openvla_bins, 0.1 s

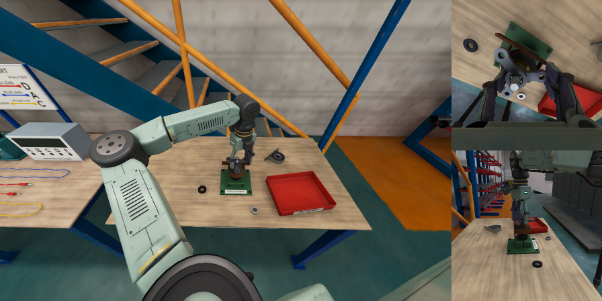R 62 47 638, -1 74 67, 88 -32 36, 68. Base. Camera 601, 0 -74 -68

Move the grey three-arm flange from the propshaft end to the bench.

128 126 126 128 128 128 116 128 128 128
